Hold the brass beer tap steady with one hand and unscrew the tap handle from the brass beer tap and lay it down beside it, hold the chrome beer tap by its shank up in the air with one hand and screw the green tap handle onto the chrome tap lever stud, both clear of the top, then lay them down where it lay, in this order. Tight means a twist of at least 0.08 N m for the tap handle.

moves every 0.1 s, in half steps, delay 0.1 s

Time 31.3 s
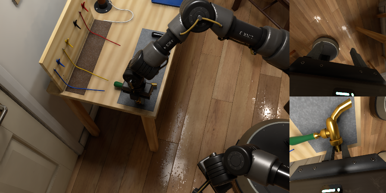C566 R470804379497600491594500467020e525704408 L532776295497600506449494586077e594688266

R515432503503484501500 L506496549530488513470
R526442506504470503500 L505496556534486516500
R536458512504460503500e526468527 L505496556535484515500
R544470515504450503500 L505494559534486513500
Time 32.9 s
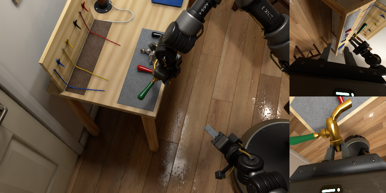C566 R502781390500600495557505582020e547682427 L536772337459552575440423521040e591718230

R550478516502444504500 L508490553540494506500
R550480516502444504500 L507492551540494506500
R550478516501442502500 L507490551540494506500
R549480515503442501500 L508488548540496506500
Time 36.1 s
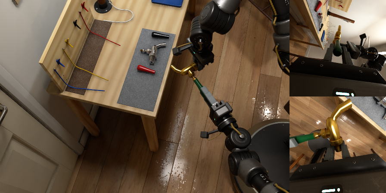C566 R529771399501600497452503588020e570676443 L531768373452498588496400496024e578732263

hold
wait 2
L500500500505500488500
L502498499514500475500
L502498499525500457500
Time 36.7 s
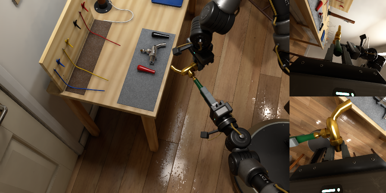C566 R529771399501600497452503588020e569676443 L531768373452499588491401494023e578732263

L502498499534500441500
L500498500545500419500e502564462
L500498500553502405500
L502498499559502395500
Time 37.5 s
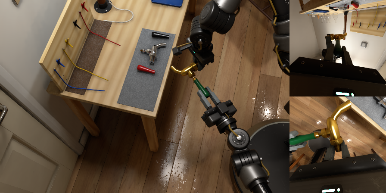C566 R529771399501600496452504588020e570676444 L531768373452499588413487452024e580753253

L503498501560502393500
L503500501561502390500e515562499
L503498501560504393500
L503498501560504393500
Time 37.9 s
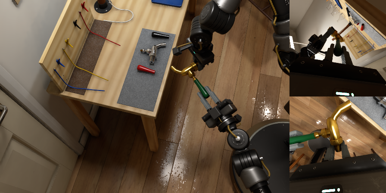C566 R529771399501600497452504588020e570676443 L531768373451499587434565463024e583765251

L503498501561502394500
L503498501562502392500e519558515
L503498501562502392500e515544515
L501496502560502393500
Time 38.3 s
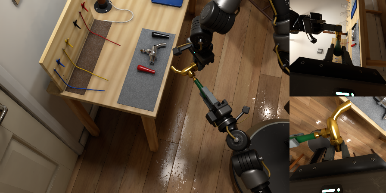C566 R529771399501600497452503587020e570676443 L531768373451500587488599494023e587777253

L501498502560502393500
L501498502561502394500
L501498502562502392500e523554531
L501498502560502393500
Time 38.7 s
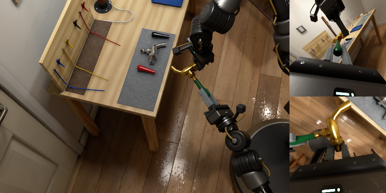C566 R529771399501600496452504588020e570676444 L531768373452499588563569535023e591787257

L501498502560502393500
L503498501559502391500
L503498501560502393500
L503498501558502393500e521530539
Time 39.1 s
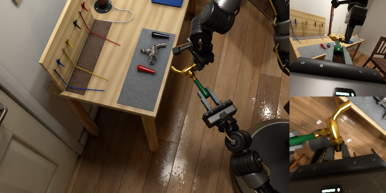C566 R529771399501600496452504588020e570677444 L531768373451499587587492548024e596797264

L503500501560504393500e509510516
L503498501560504393500e501498502
L502500499559504395500e501502502
L502498499556502402500e502504504
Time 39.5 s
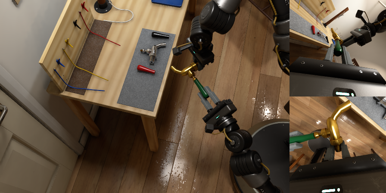C566 R529771399501600497452503588020e570676443 L531768373451499587554421530023e598800269

L502498499552502411500e500502500
L504498498547502415500e503502501
L504498498546502421500e501500497
L504498498531502447500
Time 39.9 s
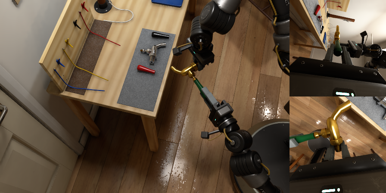C566 R529771399501600497452503588020e570676443 L531768372452500588497400498023e598801269

L502498499514500479500
hold
hold
hold
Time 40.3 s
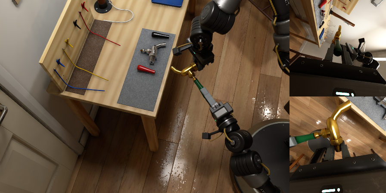C566 R529771399501600497452503588020e570676443 L532768372452500588481402489023e598801269

hold
L500498500498500501510
L498498501495500507500
L498500501482500530500e488482482
L500502500469500556500
L501498497454500584500
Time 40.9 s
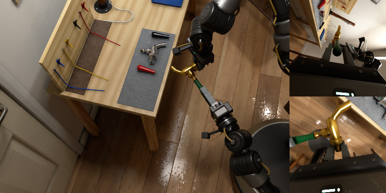C566 R529771399501600497452503588020e569676443 L531768373452500588488401494033e597799268

L502498499447500599500e476460460
L500498500442500607500
L500500500440500607500
L502500499440500607500e474448464
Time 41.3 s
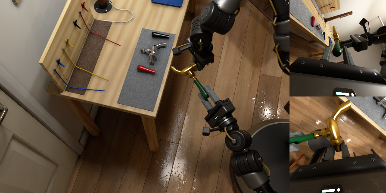C566 R529771399501600497452503588020e569676443 L531768373452500588547416526033e593792261

L502500499440502607500
L502500499441502609500
L499500498441500609500e479442477
L500500500441500609500
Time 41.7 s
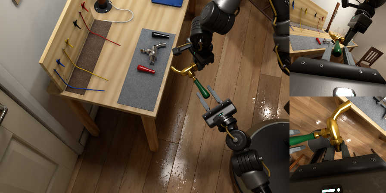C566 R529771399501600497452503588020e570676443 L531768373452501588586483547033e588782255

L502498499441500609500
L502500499441500609500e481438490
L502500499440500607500
L500498500440500607500
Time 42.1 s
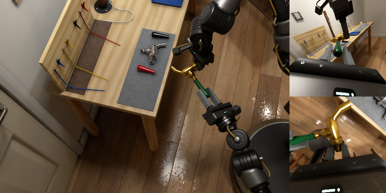C566 R529771399501600497452503588020e570676443 L531768373452500588569562538033e584770251

L501500502440500607500e485436501
L501500502443500608500
L502500499441502609500e488434507
L502500499440500607500
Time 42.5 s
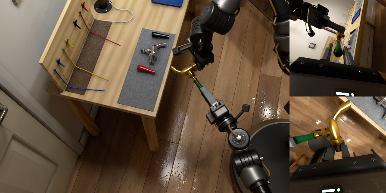C566 R529771399501600497452503588020e569676443 L531768373452500588506600503033e581757251

L500498500440500607500e488432520
L501500502441500609500
L500498500443502608500
L502500499442500607500e497476511
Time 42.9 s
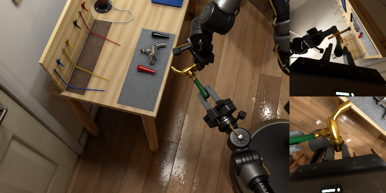C566 R529771399501600497452503588020e570676443 L531768373452501588439571466033e579745255

L502500499440500607500e497490504
L502500499441500609500e500504500
L502500499441502609500e500502500
L500498500441502609500e499504498
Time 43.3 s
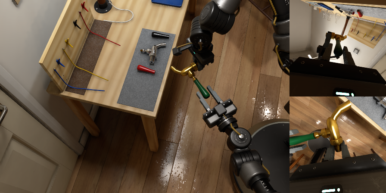C566 R529771399501600497452503588020e569676443 L531768373452501588412497452033e579741256

Re502500499 L500500500441500609500e500500500
L502500499441500609500e498488505
L502500499442500607500
L500498500447500595500
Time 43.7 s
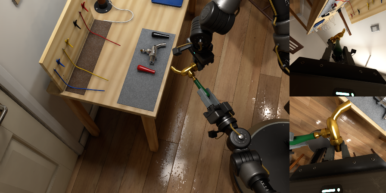C566 R529771399501600497452503588020e570676443 L531768373452500588437431466033e579741256

L500498500458500577466
L500498500474500548500
L502500499487500523500
hold
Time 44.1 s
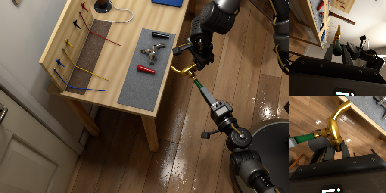C566 R529771399501600497452503588020e570676443 L531768373452500588492400496024e578734260

hold
hold
L500500500
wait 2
L502500499516500471500
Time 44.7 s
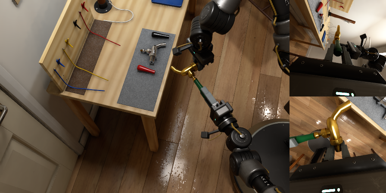C566 R529771399501600497452503588020e570676443 L531768373452500588495400498024e578733260

L502500499533500439500e501528481
L502500499548500413500
L502498499555500400500
L502498499558500393500e505558472
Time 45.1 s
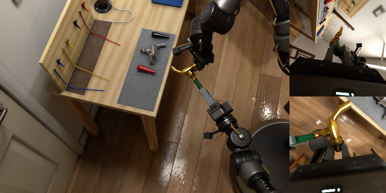C566 R529771399501600497452503588020e570676443 L531768373452501588455414476024e579738257

L502498499560500393500
L502500499560500393500
L502500499561500390500e510564485
L503500501560502393500
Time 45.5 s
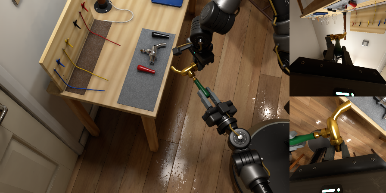C566 R529771399501600497452503588020e570676443 L531768373451500587417470454024e580751252

L503498501560502393500
L503500501560502393500e512560498
L503498501560500393500
L503498501560500393500
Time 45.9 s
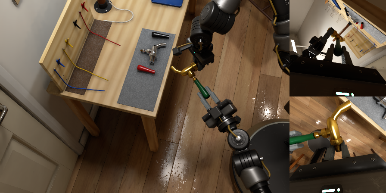C566 R529771399501600497452503588020e570676443 L531768372452501587430559460024e582763251

L503498501562500392500
L503498501562500392500
L501498502560500393500e520558516
L501496502562500392500
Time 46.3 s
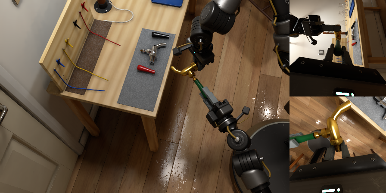C566 R529771399501600497451503587020e570676443 L531768372451501587492599494024e586775252

L501496502563500393500
L501498502561500394500
L501498502560500393500e522550532
L501498502559500391500
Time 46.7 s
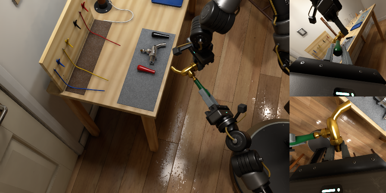C566 R529771399501600496452504587020e570676443 L531768372452501588559574532024e591787257

R500498500501500502500 L501498502560500393500
R500498500 L501496502560500393500
L503498501561500390500
L503498501561500390500e519532540
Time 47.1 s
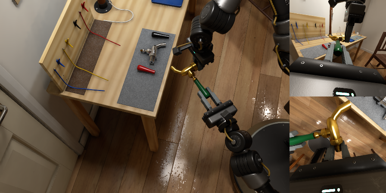C566 R529771399501600496452504588020e570676443 L531768372452501587588500548024e595796264

L503498501560500393500e510514519
L502498499560500393500e502502504
L502496499560502393500e500498500
L502498499562502392500e500502500
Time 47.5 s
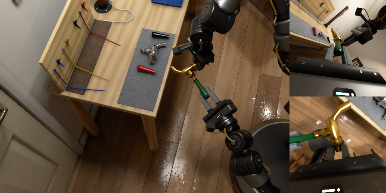C566 R529771399501600497452503587020e570676443 L531768372451501587558426534024e598800269

L502496499561500394500e500500496
L504498498555500404500e502504499
L503498496548500420500e505506502
L503498496530500450500
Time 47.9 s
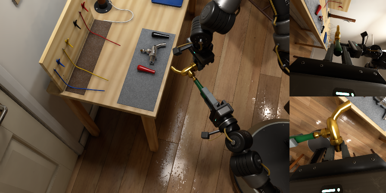C566 R529771399501600497451503587020e570676443 L532768372452501588495400499024e598800269

L501498497
hold
L501500497503500501500
L501498497
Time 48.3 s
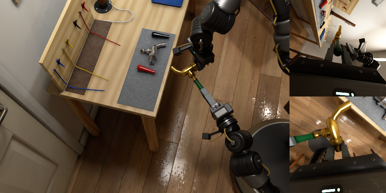C566 R529771399501600497451503587020e570676443 L532768372452501588480402491023e598800270

hold
L502498499500498500510
L501498502499498503500
L499498503490500519500
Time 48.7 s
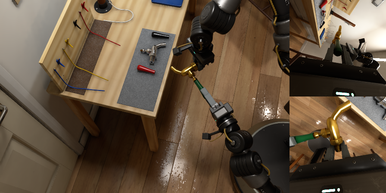C566 R529771399501600497451503587020e570676443 L532768372452501588480403490023e598801270

L498500501476500545500e486482478
L499500498461500571500
L502500499449500591500
L502498499442502604500
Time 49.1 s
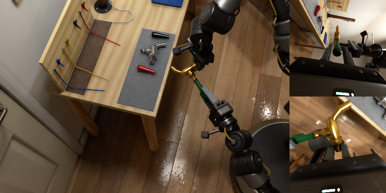C566 R529771399501600497452503588020e570676443 L531767372452501588513401508033e596798266

L502500499441502609500e475450457
L502500499441502609500
L502500499439500610500
L500500500441500609500e475446470
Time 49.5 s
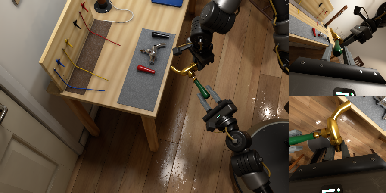C566 R529771399501600497452503588020e570676443 L532768372452501588573445540033e592789258

L500500500440500607500
L500500500440500607500
L502498499440502607500e479440482
L502500499442502607500
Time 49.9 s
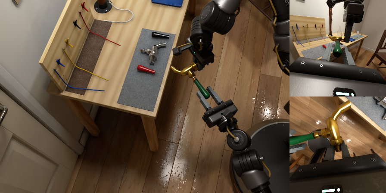C566 R529771399501600497452503588020e570676443 L531768373452501587585525547033e587778253

L502500499441502609500e481432485
L502500499440500607500
L500498500440500607500
L500500500440500607500e485436501
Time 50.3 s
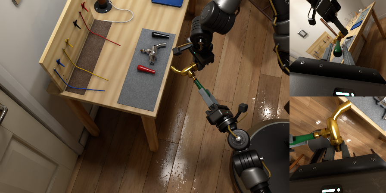C566 R529771399501600497452503588020e570676443 L531768372452501588541589521033e583766251

L500500500443502608500
L502500499441502609500
L503500501440502607500e488436516
L500498500440500607500
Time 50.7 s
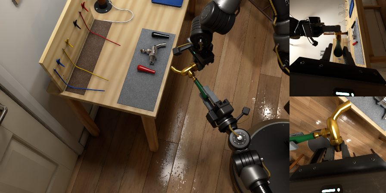C566 R529771399501600497452503588020e570676443 L531768372452501588470594483033e581754251

L500498500441502609500e490432524
L500500500441502609500e493450520
Re500500500 L502500499441500609500e497474511
L503500501442500607500e498492505
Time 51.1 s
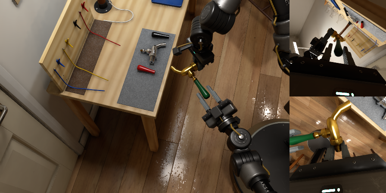C566 R529771399501600497452503588020e570676443 L531768372452501588419537455033e579741255

L502500499441502609500e498498501
L500498500439502610500e499502498
L500500500439502610500e499504498
L502500499441500609500
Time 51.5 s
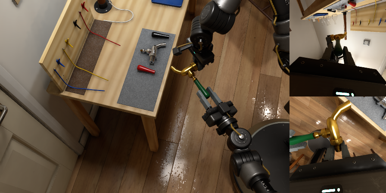C566 R529771399501600497452503588020e570676443 L531767372452501588421456457033e579740256

L502498499441502609500
L503500501443502601500
L500498500451500590500
L500500500466500564466
